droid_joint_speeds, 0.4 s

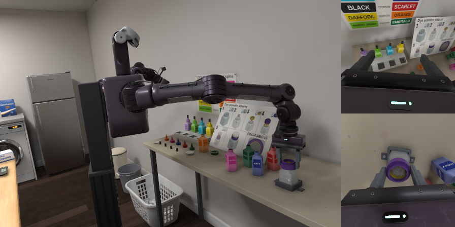R joints 95 32 -120 36 -77 24 65, 621 -416 96, 0 -1 -100, -51 86 0, 56. L joints 87 119 -53 144 -59 8 -54, 409 356 365, 79 -10 -61, -6 -99 9, 110. Torso joints 753. Base. Camera -37 -1143 509, 25 95 -18, 96 -27 -9

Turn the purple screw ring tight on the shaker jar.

[-0.07, -0.03, 0.10, -0.11, -0.05, -0.06, 1.99, 0.58, 0.00, 0.01, -0.03, 0.01, 0.02, -0.02, -0.01, 0.00, 0.008, 0.000, 0.000, 0.000]
